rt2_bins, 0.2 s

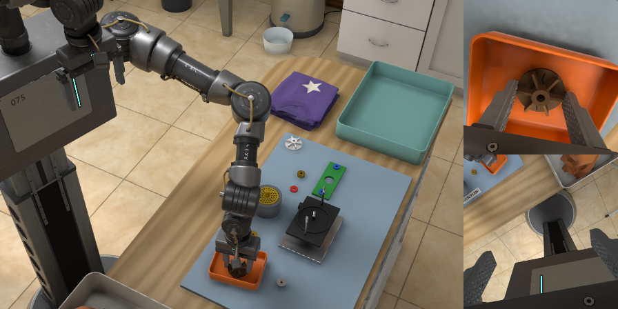R 314 37 1473, 0 0 -100, 0 -100 0, 110. L 535 233 875, 0 0 -100, -87 -50 0, 53. Base. Camera 1213 -418 2281, -51 47 -72, 69 73 -1

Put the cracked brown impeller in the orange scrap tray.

0 128 128 128 128 128 128 0 128 128 128 128 128 128 105 128 128 128
